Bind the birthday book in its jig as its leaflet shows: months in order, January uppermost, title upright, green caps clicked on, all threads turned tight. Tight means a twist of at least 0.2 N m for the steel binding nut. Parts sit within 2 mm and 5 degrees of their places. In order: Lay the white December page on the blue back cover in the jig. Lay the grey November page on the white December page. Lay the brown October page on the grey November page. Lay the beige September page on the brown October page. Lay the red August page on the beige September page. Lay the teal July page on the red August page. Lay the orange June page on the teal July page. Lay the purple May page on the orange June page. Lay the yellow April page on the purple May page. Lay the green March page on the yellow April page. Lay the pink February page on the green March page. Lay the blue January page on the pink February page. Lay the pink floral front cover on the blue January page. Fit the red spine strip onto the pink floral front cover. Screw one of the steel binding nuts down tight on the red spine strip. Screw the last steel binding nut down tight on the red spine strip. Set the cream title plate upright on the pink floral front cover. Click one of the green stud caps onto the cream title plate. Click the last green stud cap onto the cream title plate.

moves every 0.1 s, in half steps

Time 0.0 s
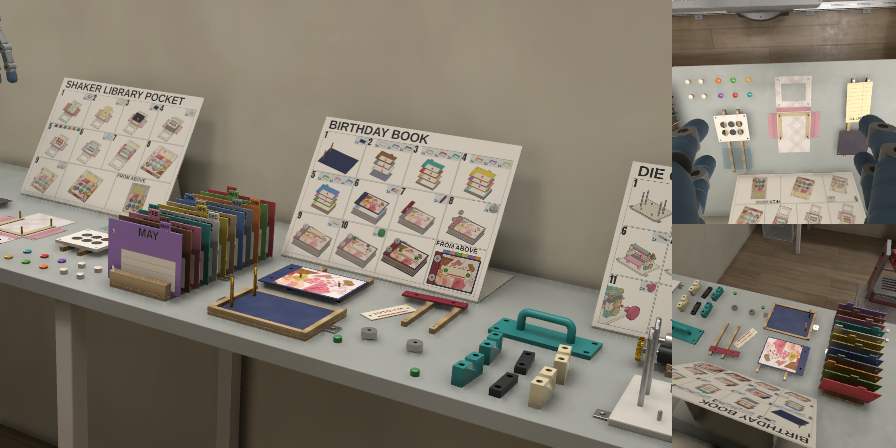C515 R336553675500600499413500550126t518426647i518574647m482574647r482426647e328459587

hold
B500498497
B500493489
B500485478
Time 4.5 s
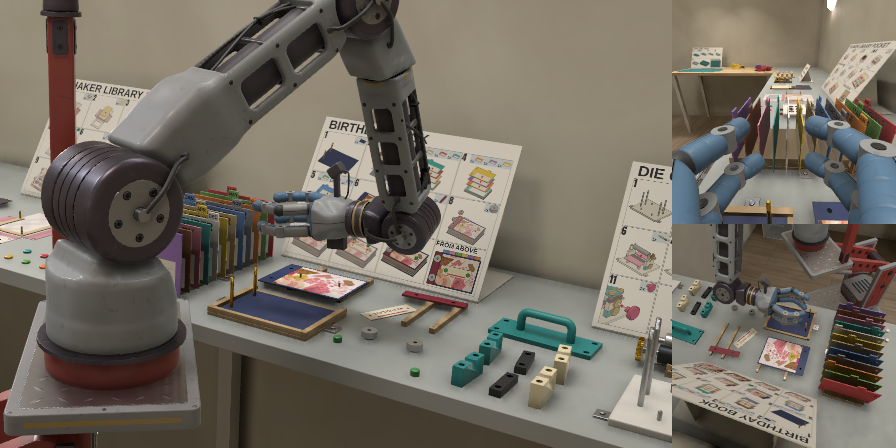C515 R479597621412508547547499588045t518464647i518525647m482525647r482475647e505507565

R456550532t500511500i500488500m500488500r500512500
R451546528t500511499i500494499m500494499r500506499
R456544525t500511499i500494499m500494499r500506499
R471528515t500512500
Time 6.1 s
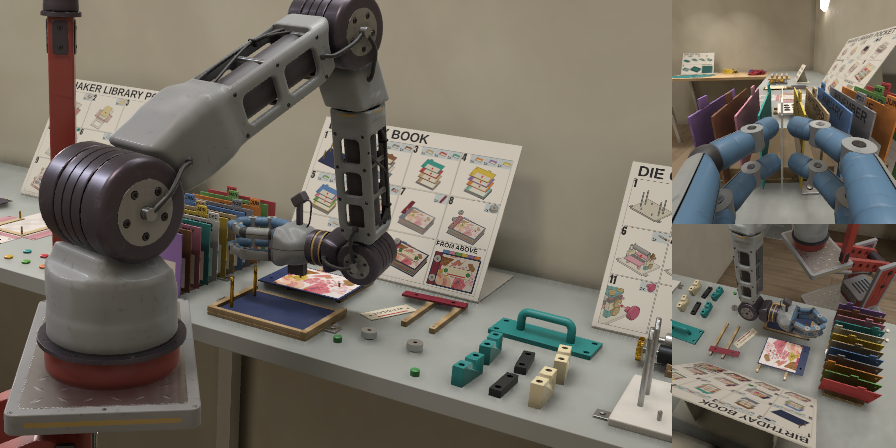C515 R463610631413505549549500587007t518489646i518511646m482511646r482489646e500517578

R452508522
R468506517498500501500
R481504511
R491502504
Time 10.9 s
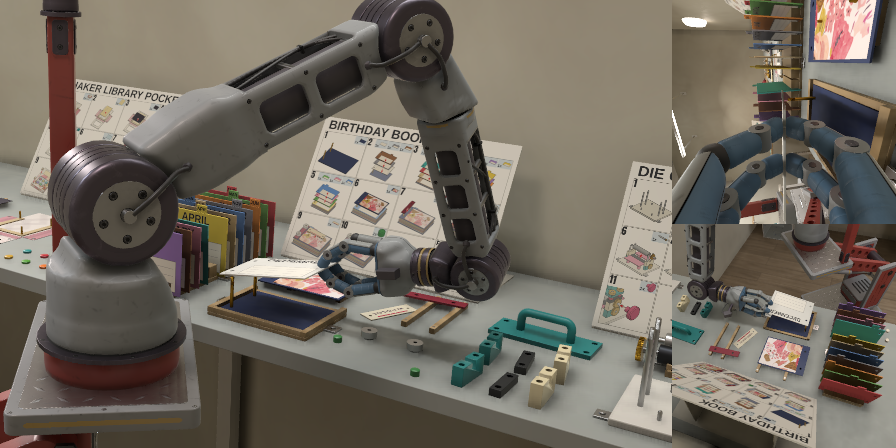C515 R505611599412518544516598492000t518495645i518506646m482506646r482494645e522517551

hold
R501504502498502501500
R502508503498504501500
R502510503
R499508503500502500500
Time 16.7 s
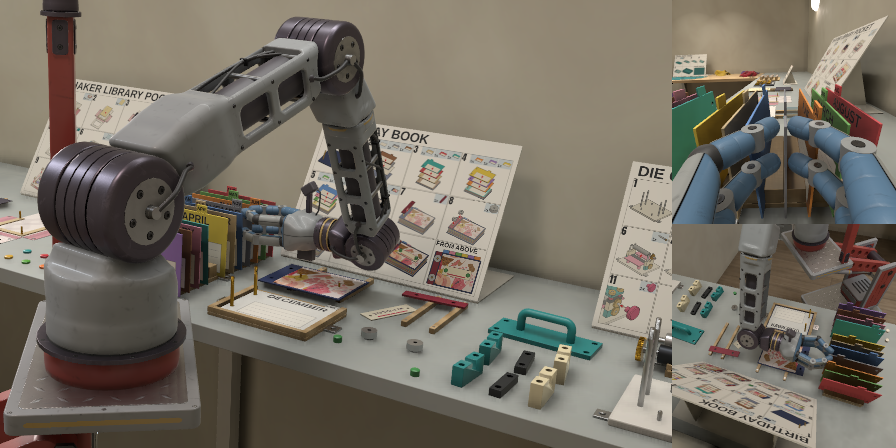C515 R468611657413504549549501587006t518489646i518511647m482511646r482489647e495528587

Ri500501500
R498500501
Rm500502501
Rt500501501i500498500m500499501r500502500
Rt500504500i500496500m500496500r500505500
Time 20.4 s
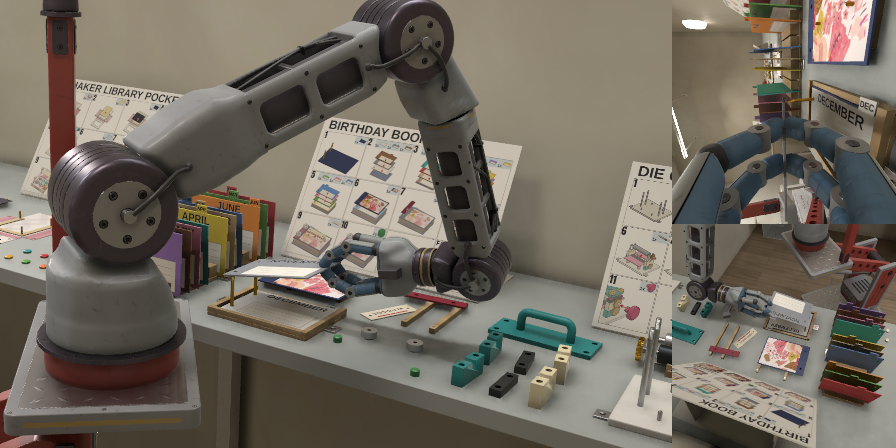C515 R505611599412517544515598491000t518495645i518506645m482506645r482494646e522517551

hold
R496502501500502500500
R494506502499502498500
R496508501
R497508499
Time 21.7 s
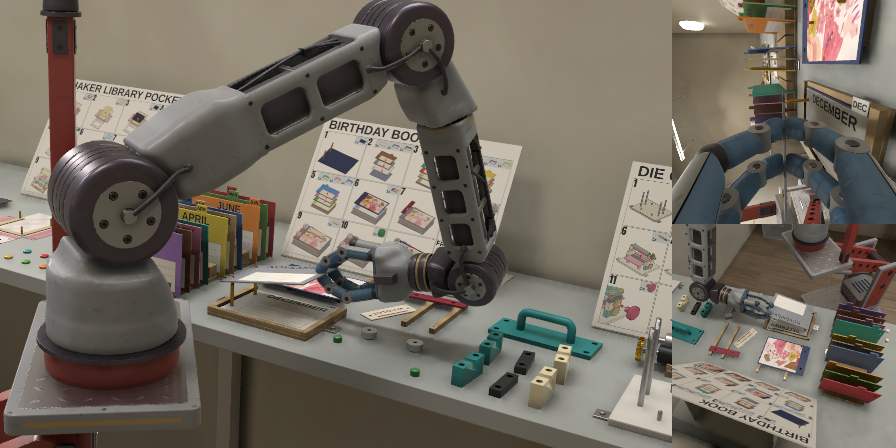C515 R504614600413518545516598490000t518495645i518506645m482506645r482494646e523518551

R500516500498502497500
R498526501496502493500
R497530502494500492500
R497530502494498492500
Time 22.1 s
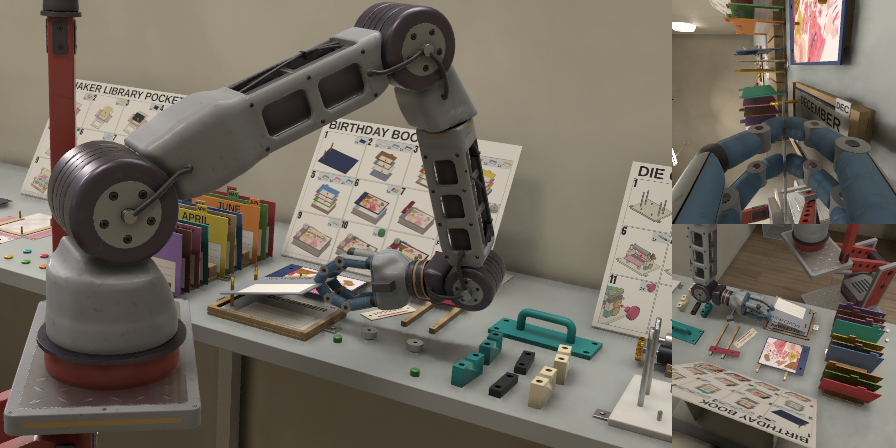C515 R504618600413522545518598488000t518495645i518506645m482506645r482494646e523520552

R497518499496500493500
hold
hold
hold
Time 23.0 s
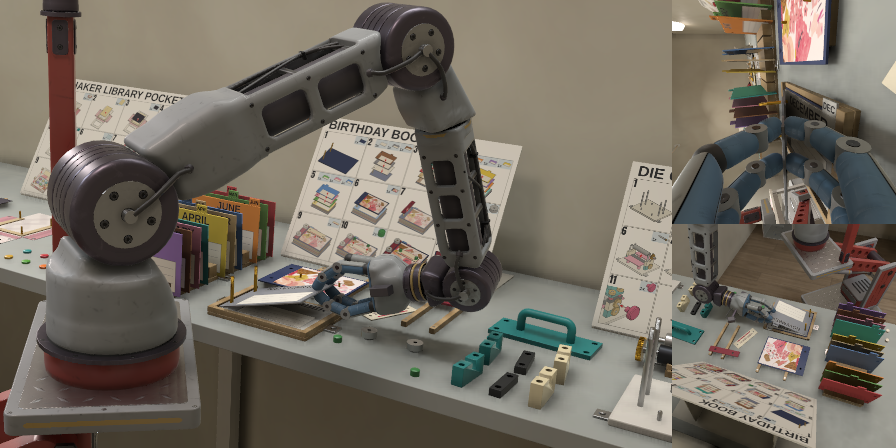C515 R504621600414526544522596486000t518492646i518508647m482508646r482492647e523520552

Rt500500499i500501499m500500499r500500499
Rt500499499i500501499m500500499r500499499
Rm500500499
R505500497
R522498483
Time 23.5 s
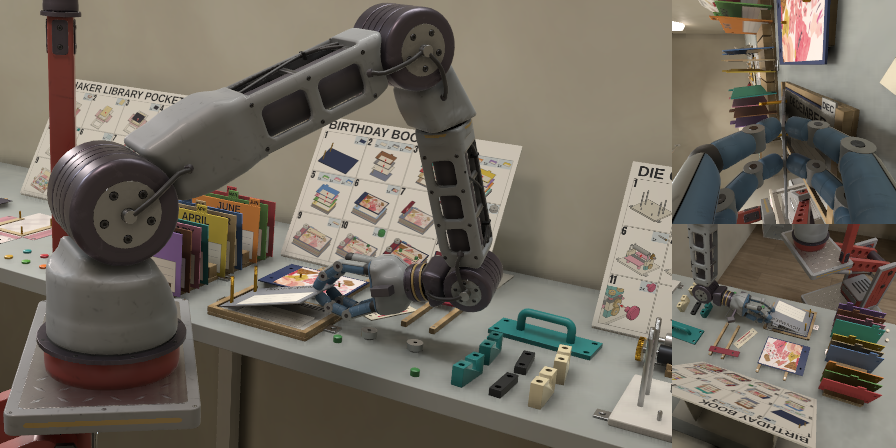C515 R504621599414526544522596486003t518491645i518509645m482509645r482491646e523520552

R540494470
R540484470t500501500
R525472480504498499500t500500501i500501501m500501501r500499501
R493456493525496490500t500499501i500502501m500502501r500498501
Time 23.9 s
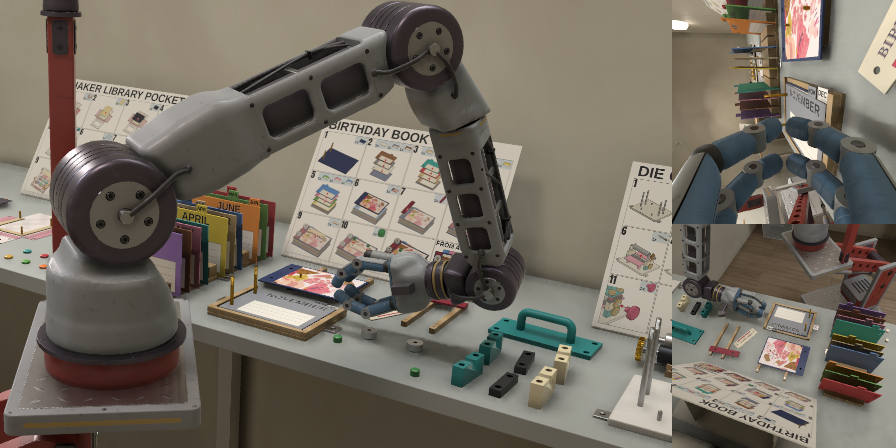C515 R511618594414526544522597487002t518491645i518509646m482509645r482491646e525519547

R463446503547492480500t500498501
R446446510559490477500r500498500
R443452512561490476500t500498500
R439462513561492476500m500501500
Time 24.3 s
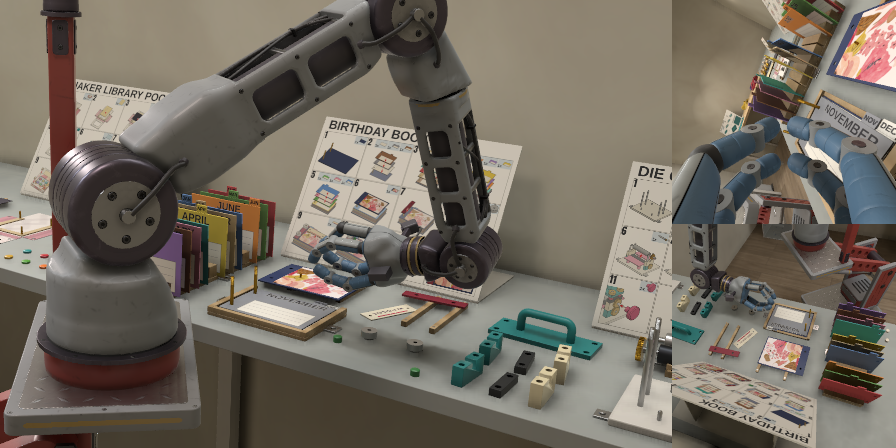C515 R500606596415521549539587531006t518489646i518511646m482511646r482489646e519509547

R434472516561490476500t500499500
R429484519561490476500
R421492522561490476500
R417502524561490476500
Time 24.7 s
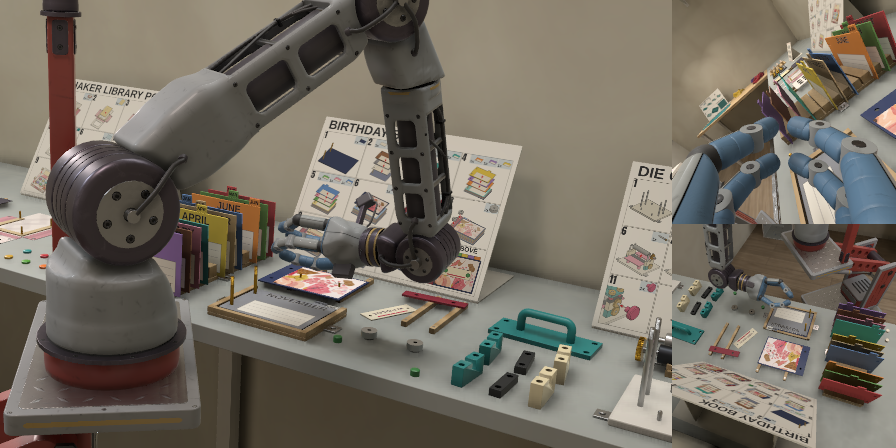C515 R484603601415513551549557566007t518488646i518511646m482511646r482488646e513505552

R414510527559490477500
R414514527558490478500
R414518529556492479500
R416524533550494481500
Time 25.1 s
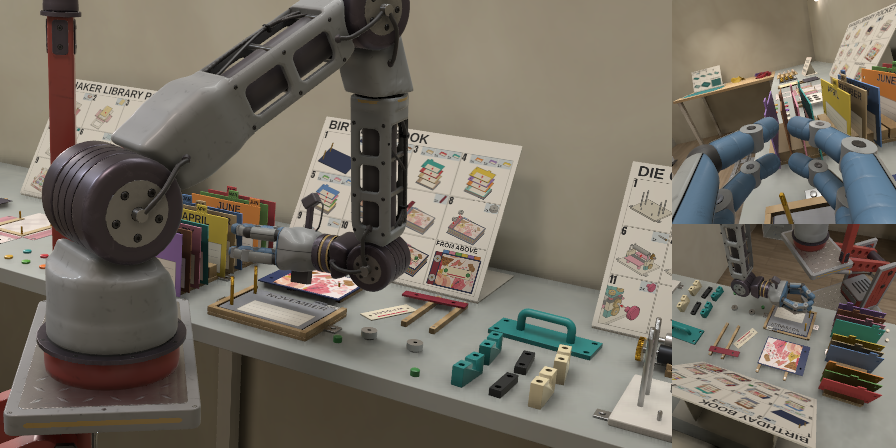C515 R468605606414507550550521584007t518488646i518511646m482511646r482488646e508509563

R424528534539494483500
R452520522522496490500
R484508508
hold
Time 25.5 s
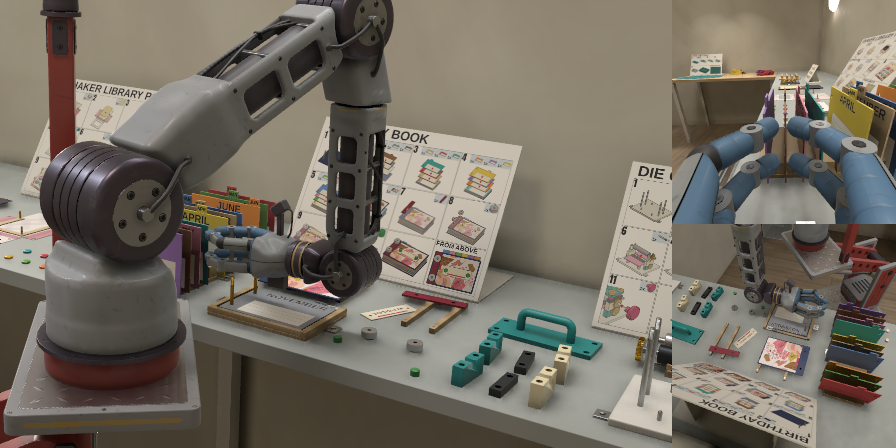C515 R457609611413504548549501587007t518488646i518511646m482511646r482488646e504513571

R500500500500500500500
R495500503
R466506521
R437512535
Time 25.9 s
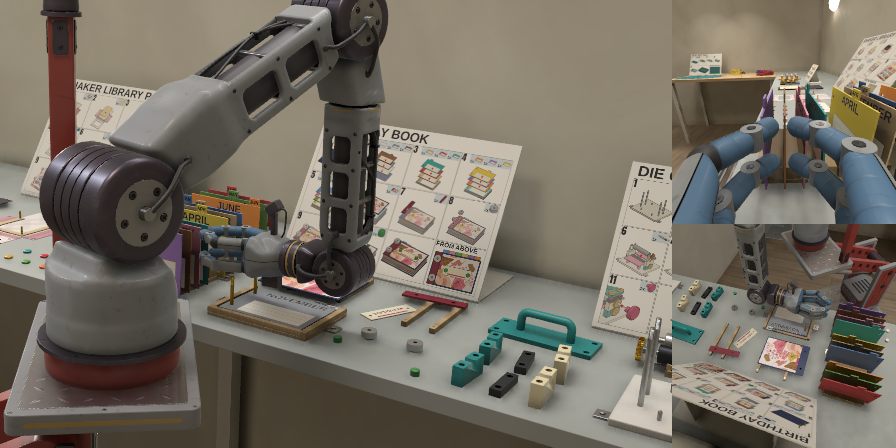C515 R453610613413504548548501588007t518488646i518511646m482511646r482488646e502513573

R439512534
R461506521
R484502508
R494500502
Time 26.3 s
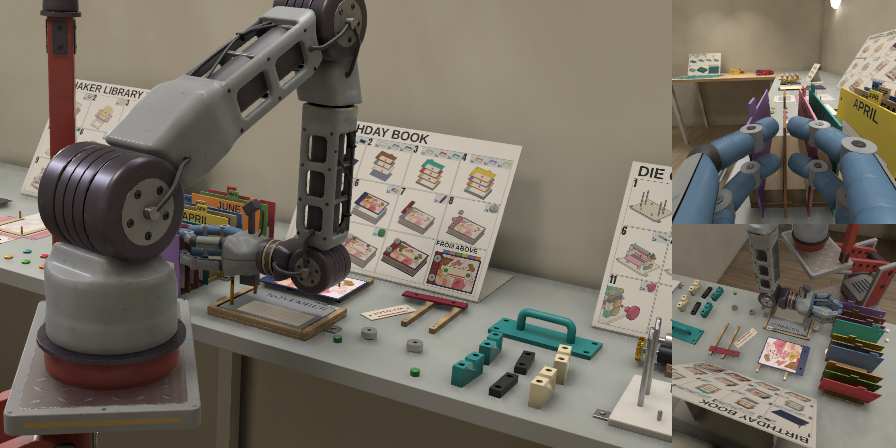C515 R446611617413504548549501587006t518488646i518511646m482511646r482488646e495515580

Rt500500501m500501501
Ri500501501
hold
Rt500502500i500499500m500499500r500501500
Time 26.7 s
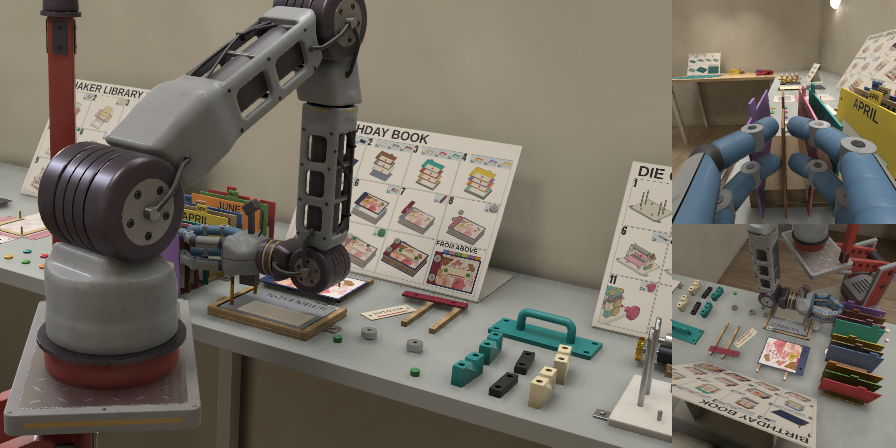C515 R445611617413504548549501587007t518488647i518511647m482511647r482488646e495515580

Rt500505500i500495500m500495500r500504500
Rt500506500i500495500
Rt500506500i500495500m500495500r500504500
R499498498t500500499i500499500m500499500r500505500
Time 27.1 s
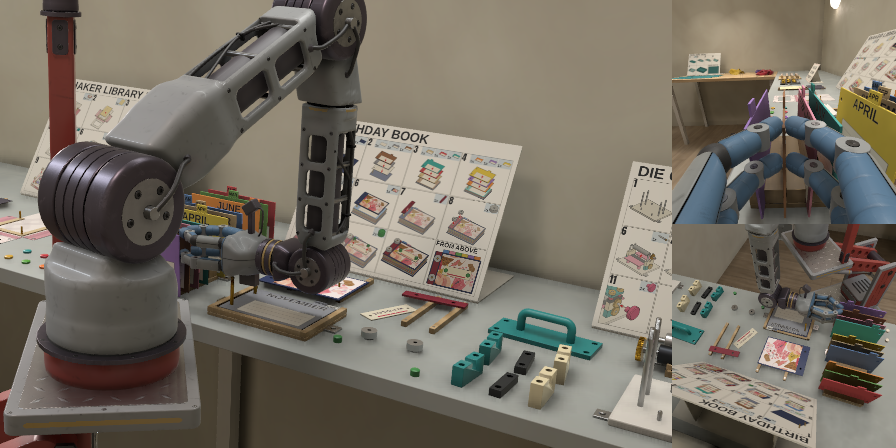C515 R445611617413504548549501587000t518493648i518508648m482508647r482491647e495515580

R501492497t500508496i500489495m500490495r500509496
R505482497t500520489i500471483m500472484r500525485
R516464492t500531480i500459469m500460469r500538471
R530446484t500532478i500457465m500458466r500540468
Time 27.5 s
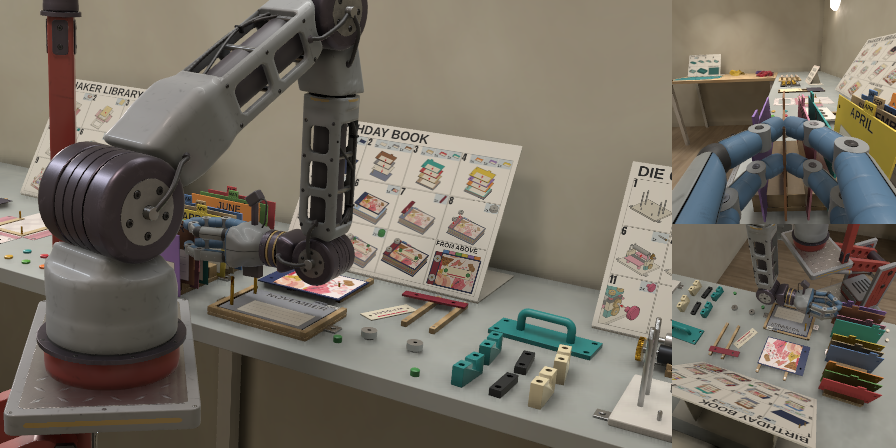C515 R448605616413505549549501587000t518494646i518506646m482506646r482494645e495511577

R551440473m500458467r500539469
R569446463i500458466m500459468
R583460456t500530479r500539470
R588476452
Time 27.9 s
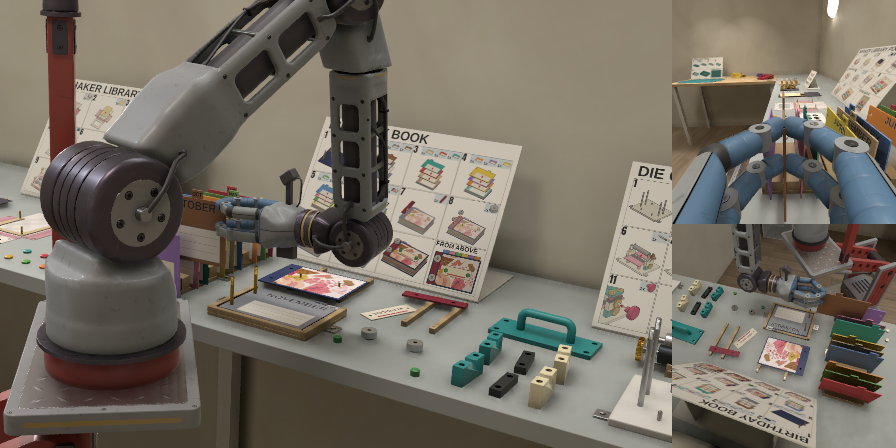C515 R463595608413505549549501587000t518495646i518506646m482506646r482494645e500501564

R592492450
R590498451
R585500457493500504500
R573500465481502511500
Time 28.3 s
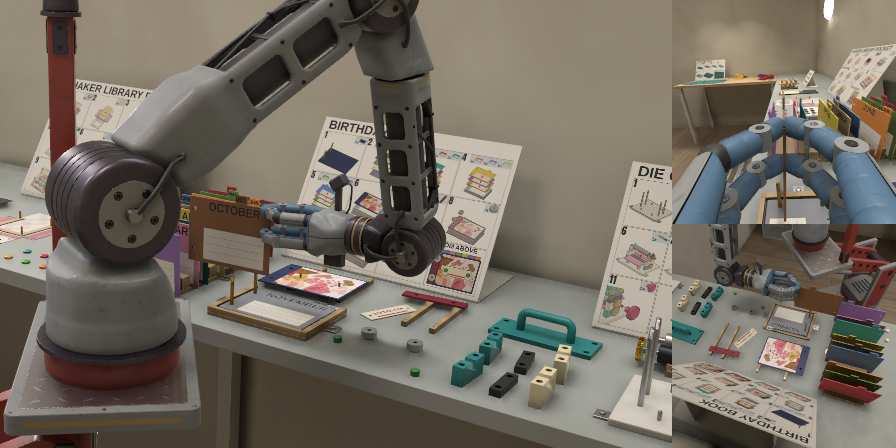C515 R481595598413505549549506587000t518495646i518506646m482506646r482494645e510502552

R555502482462504519500
R541502496448506523500
R535504505440506526500
R533508506439506527500
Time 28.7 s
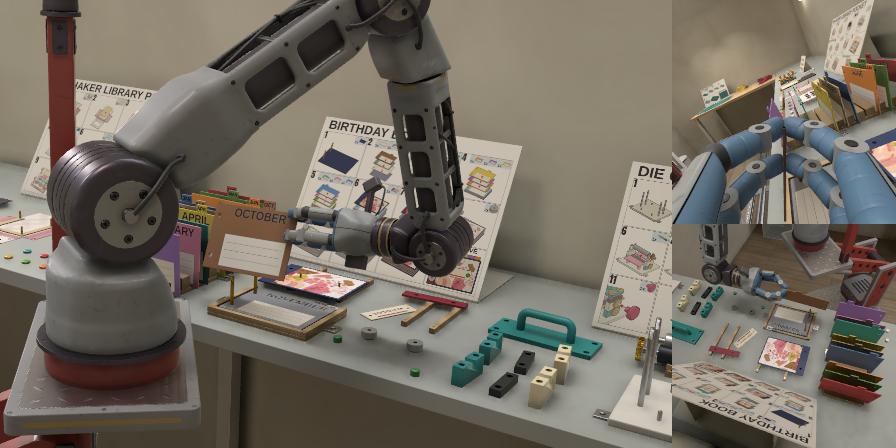C515 R490595597414509549548546575000t518495646i518506646m482506646r482494645e514503548

R532516508440506529500
R531520506440506529500
R532526505439506527500
R532530505439506527500
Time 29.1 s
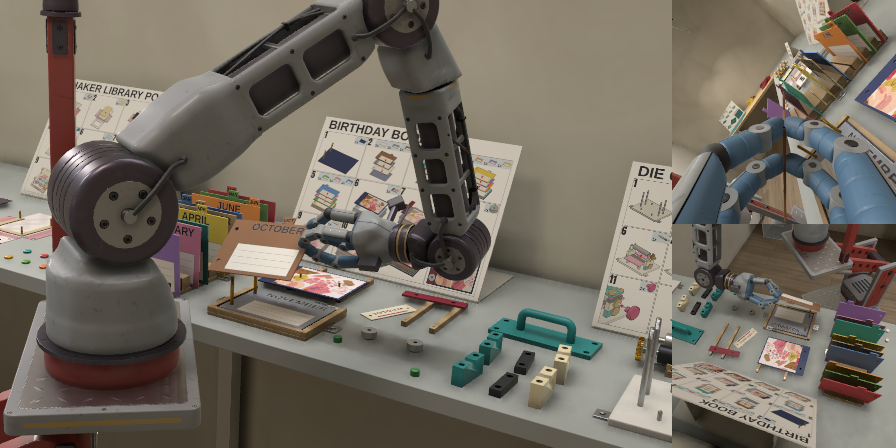C515 R497600598413513548537582544000t518495646i518506646m482506646r482494645e516506548

R533534506437508528500
R532536508437508528500
R531538506439506527500
R529536504445506525500
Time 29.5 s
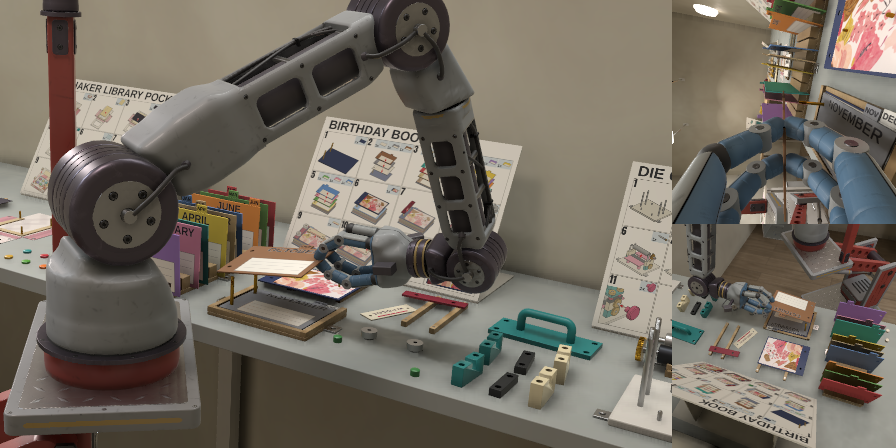C515 R504608599412516545519598501000t518495646i518506646m482506646r482494645e520513550

R518526502467504515500
R506516501
R498508501497500499500
hold
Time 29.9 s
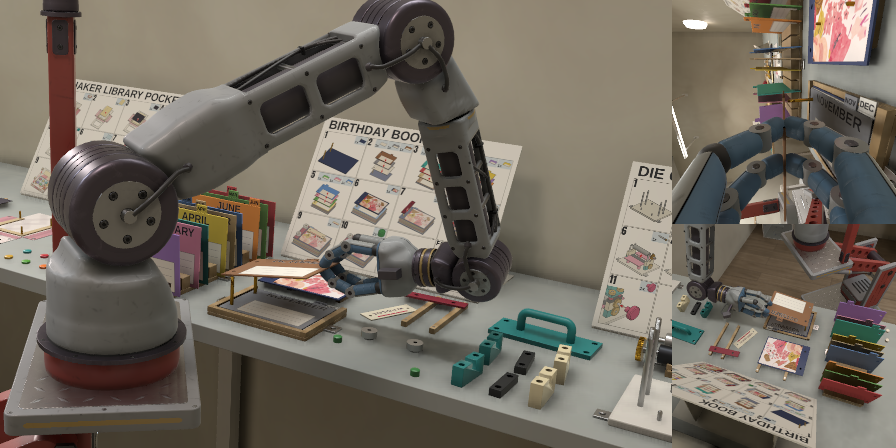C515 R505611599412517544515598491000t518495646i518506646m482506646r482494645e522517551

hold
hold
R499502503500502500500
R499506503
R498508501502502499500
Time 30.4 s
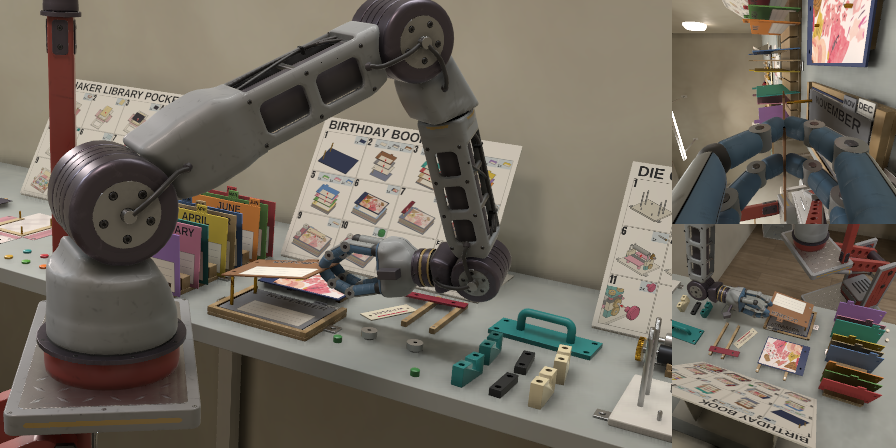C515 R505612600412518545515598491000t518495646i518506646m482506646r482494645e522517551

R498508501
R498506501
R498504501
R498504501t500530480i500457465
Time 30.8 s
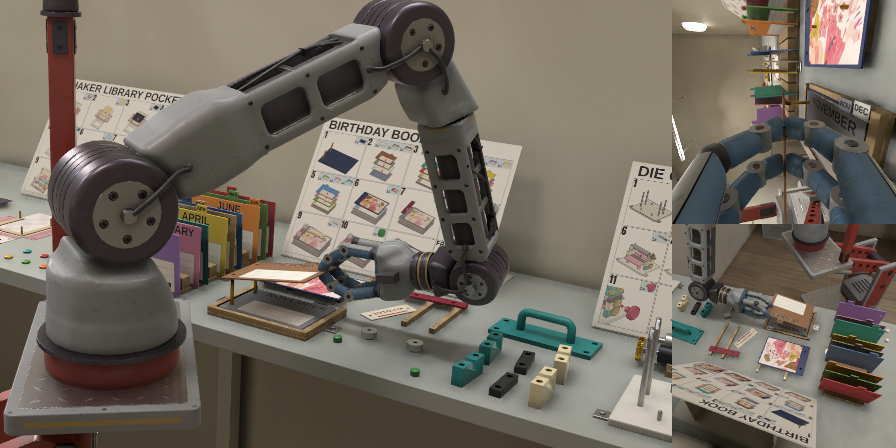C515 R505613600413518546515598491000t518495646i518506646m482506646r482494645e523518551

R497504499
hold
R501502497
R502504499
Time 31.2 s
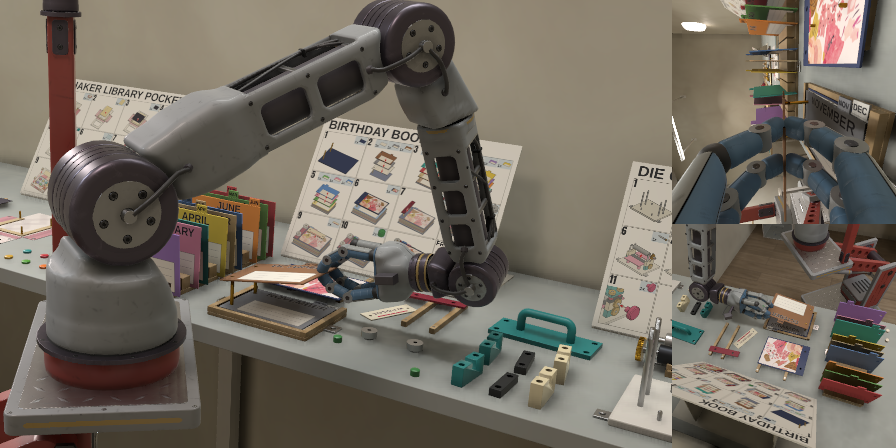C515 R505614600413518546515598491000t518495646i518506646m482506646r482494645e523519551

R502506499
R500514500498500497500
R498524501496500493500
R496530501496500493500
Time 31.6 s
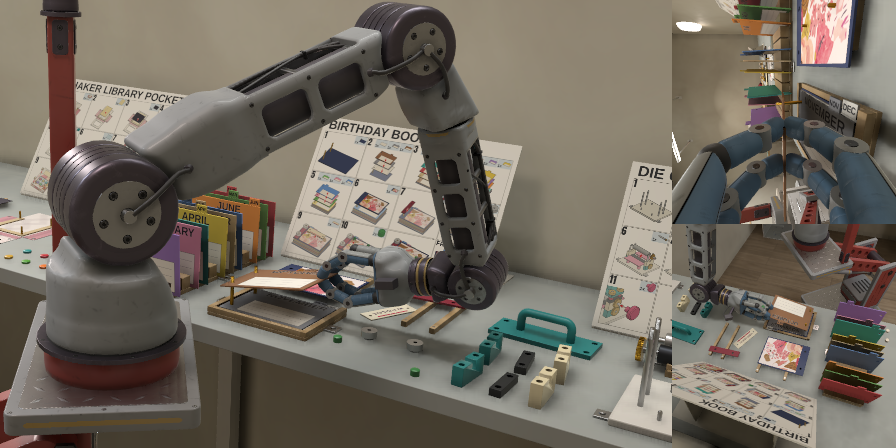C515 R505617600413520545518598490000t518495646i518506646m482506646r482494645e523520552

R497528499496500493500
R500518500497500495500
hold
hold
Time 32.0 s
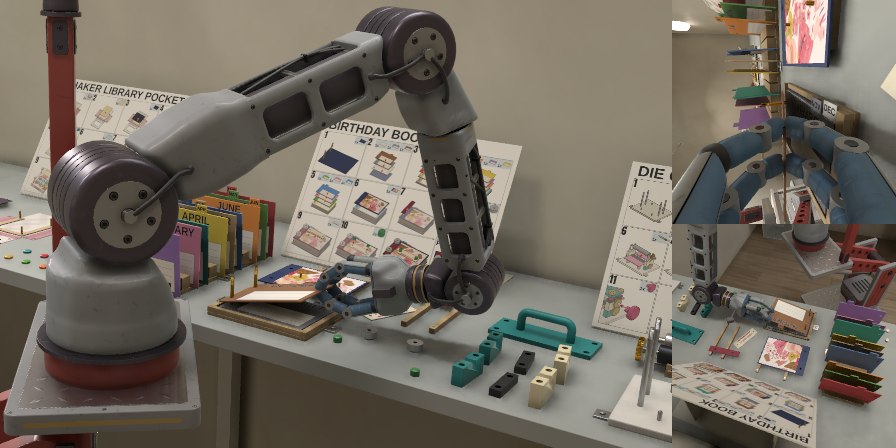C515 R504621600414524545521597488000t518495646i518506646m482506646r482494645e523521552

hold
Rt500516491i500475485m500477487r500522487
Rt500501500i500499500m500499500r500501500
Rt500499500i500501500m500501500r500499500
hold
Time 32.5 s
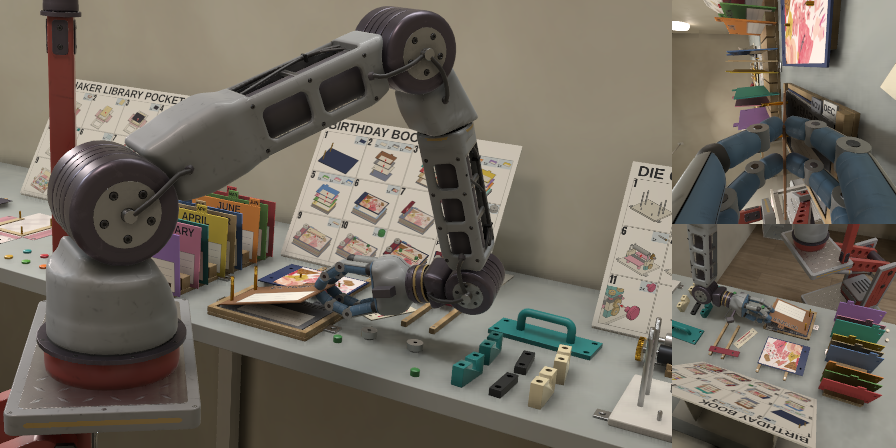C515 R505621600414524545521597488000t518493647i518509647m482508647r482492646e523521552

Rt500500499i500500499m500500499r500500499
Rt500500499i500500499m500500499r500500499
Rt500498499i500502499m500502499r500498499
hold
R500500500t500498500r500498500
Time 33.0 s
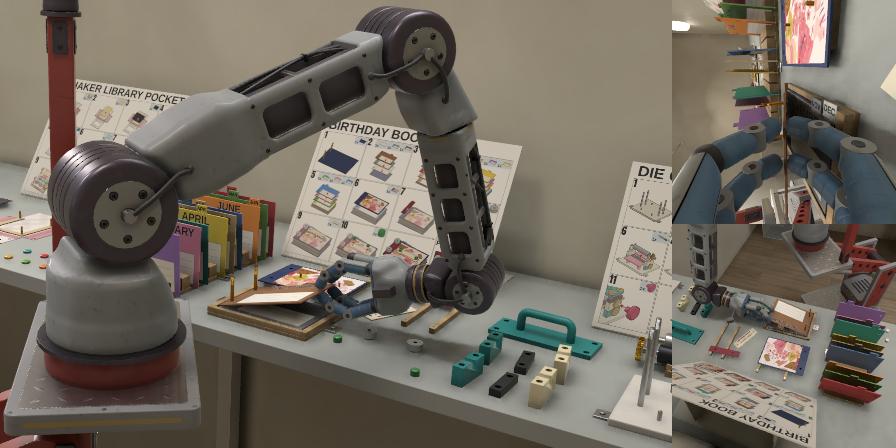C515 R505621600414524545521597488004t518491646i518510646m482510645r482490645e523521552

Rt500499500r500500501
R510500491
R531498474m500499500r500501500
R542490469
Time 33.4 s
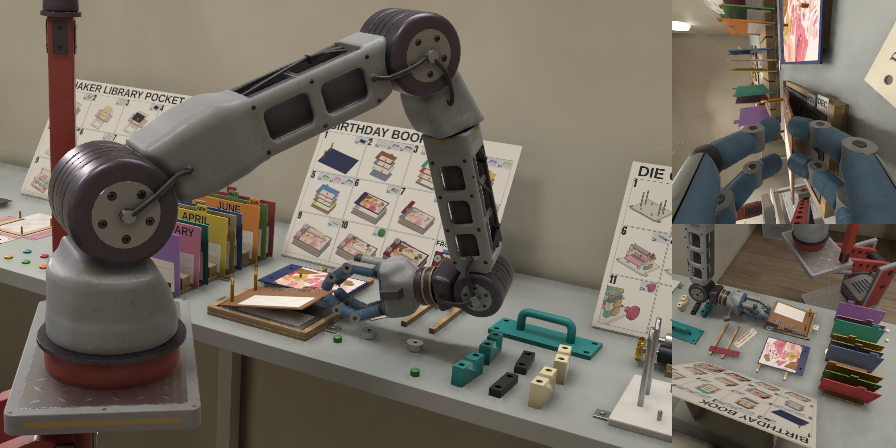C515 R507621598414524545521597488005t518490646i518511646m482511645r482490646e525521550

R535476474
R514462495513498494500t500499501i500501501m500501501r500499501
R491452523538494484500r500498501
R473448545555492477500
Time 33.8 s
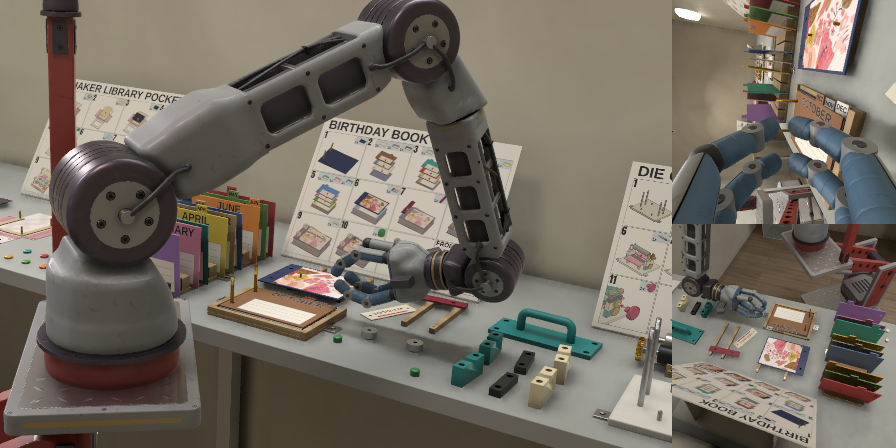C515 R510612598415522547528596505007t518489647i518512647m482511646r482490646e524517547

R466450554561492476500
R463458556561490476500
R459470557558490475500r500499500
R454480560558492475500
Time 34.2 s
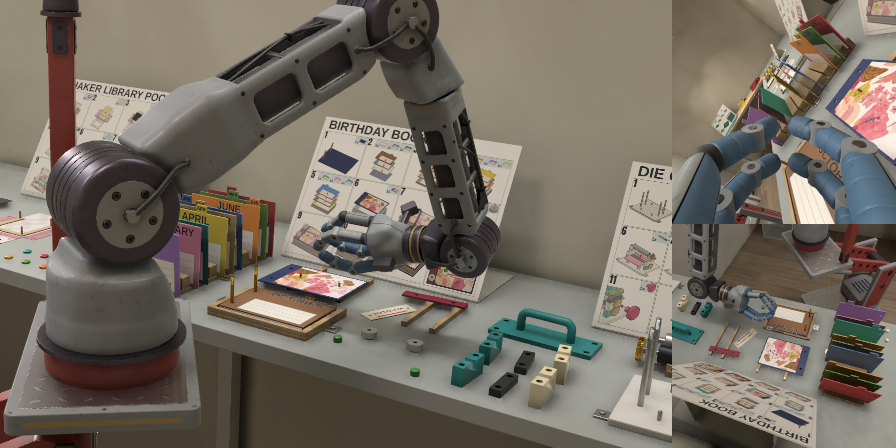C515 R502604610415517550543578547007t518489647i518512647m482511646r482489646e517512553

R449488564561492476500
R442498568561492476500
R439506570561492476500
R437512571559492477500
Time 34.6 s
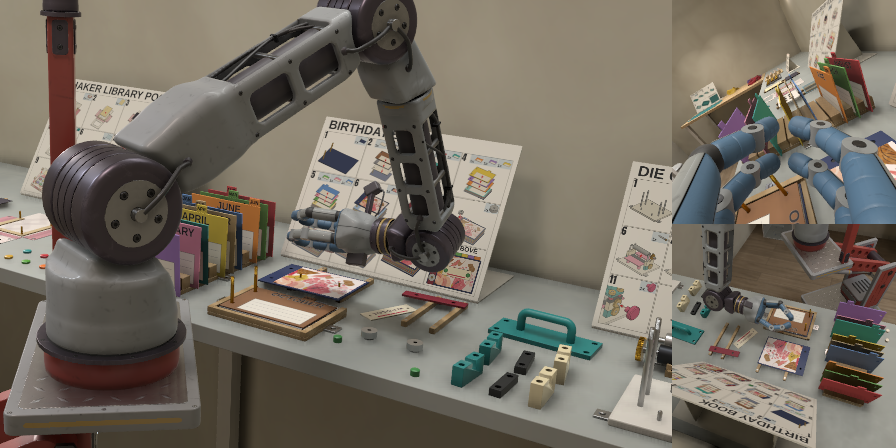C515 R489604625414510550550541577007t518489647i518512647m482511646r482488646e511513564

R436516570558492478500
R433520565551494480500
R428528558544496483500
R442526539530496487500
